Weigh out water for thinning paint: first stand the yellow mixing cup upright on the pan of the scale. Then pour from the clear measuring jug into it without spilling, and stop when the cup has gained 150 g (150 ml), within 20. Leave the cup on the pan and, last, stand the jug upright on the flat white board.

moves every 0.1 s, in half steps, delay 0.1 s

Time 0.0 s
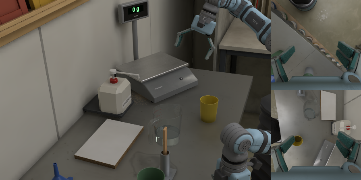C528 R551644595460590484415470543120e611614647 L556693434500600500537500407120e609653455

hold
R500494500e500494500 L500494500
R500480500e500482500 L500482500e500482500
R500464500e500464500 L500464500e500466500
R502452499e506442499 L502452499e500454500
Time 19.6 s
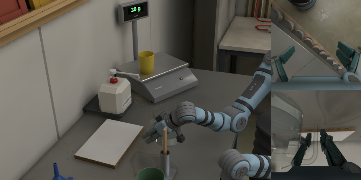C528 R505710547445571544441505419028e585694546 L556713434500600500537500407120e609673455

hold
hold
R502500499500500500472
hold
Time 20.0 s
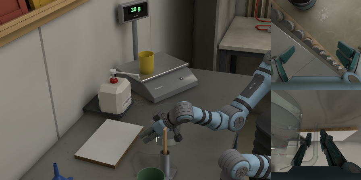C528 R503710548445571544442505419028e584694547 L556713434500600500537500407120e609673455

hold
hold
hold
hold
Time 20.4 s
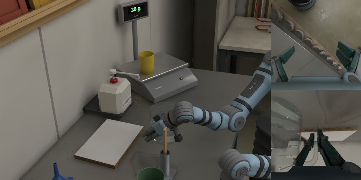C528 R503710548445571544441505419008e584694547 L556713434500600500537500407120e609673455

hold
hold
hold
hold
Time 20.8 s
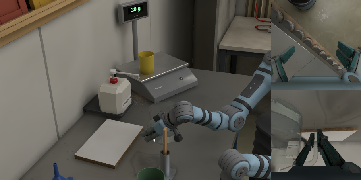C528 R503710548445571544441504419008e584694547 L556713434500600500537500407120e609673455

hold
R500482500
R499460503
R495438509503504501500
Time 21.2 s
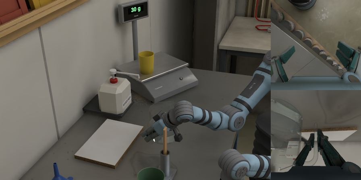C528 R503709548445571544442504419008e584694547 L556713434500600500537500407120e609673455

R492422515504506500500
R488408526504508500500
R486400535504510500500
R484398545504510498500
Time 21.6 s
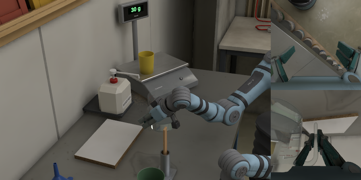C528 R501693551446570547438505422008e578685546 L556713434500600500537500407120e609673455

R483400550502510499500
R486404555500510500500
R487406561500510500500
R486410566500510500500
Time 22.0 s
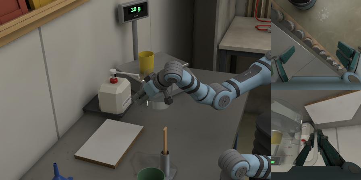C528 R497672562450570551432505427008e569669551 L556713434500600500537500407120e609673455

R486416570501510502500
R487422577499508503500
R485430582496508502500
R482438590497508503500
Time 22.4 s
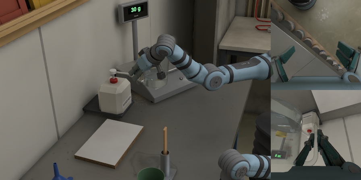C528 R494654577453571553427503432008e564653560 L556713434500600500537500407120e609673455

R481448593496506506500
R479460598494504507500
R474472600494502507500
R468488601493498510500
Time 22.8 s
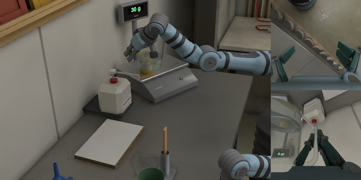C528 R489644598453572551423496436008e563640573 L556713434500600500537500407120e609673455

R464504598492496515500
R460520594491494518500
R457532588489492518500
R460538576483490521500
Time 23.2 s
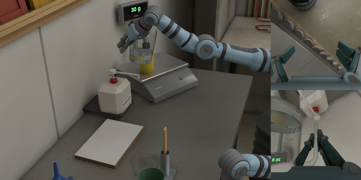C528 R481645620444570544426482435008e564635588 L556713434500600500537500407120e609673455

R468538559481488522500
R477530541481486522500
R487520528479486521500
R502502519478486519500
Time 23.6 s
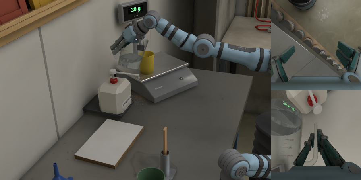C528 R472653634429565527438459433008e565641601 L556713434500600500537500407120e609673455

R513488514480488518500
R520480515483492517500
R521480517484498514500
R517482514485500511500
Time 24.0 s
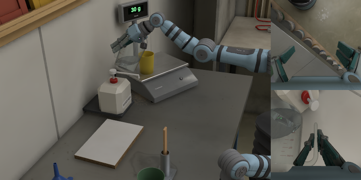C528 R474652639418556510451439438008e569650612 L556713434500600500537500407120e609673455

R513486509489500510500
R509492505
hold
hold
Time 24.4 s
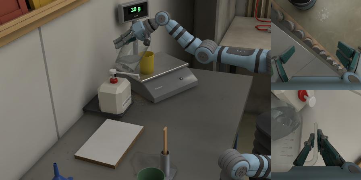C528 R476650642414551505455430444008e571653617 L556713434500600500537500407120e609673455

hold
hold
hold
R505494496
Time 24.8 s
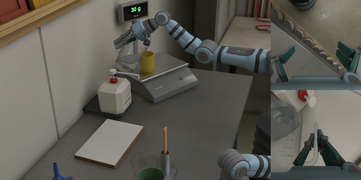C528 R476650641414551505455431444008e571653617 L556713434500600500537500407120e609673455

hold
hold
hold
hold
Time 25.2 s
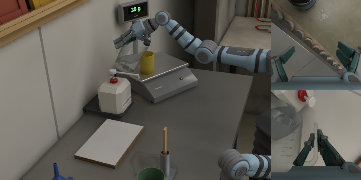C528 R476650641414551505455431444008e571654617 L556713434500600500537500407120e609673455

hold
hold
hold
hold
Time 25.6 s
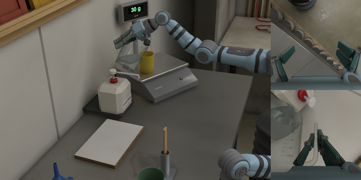C528 R476650641414551505455431444008e571654617 L556713434500600500537500407120e609673455

R507494501498500501500
R509490505495500503500
R510488508494498505500
R510488508494500505500
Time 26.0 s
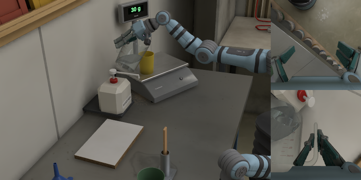C528 R477649642413550504456429445008e572654618 L556713434500600500537500407120e609673455

R510488508492500506500
R511486510491500509500
R513484509491500509500
R514484511490500507500
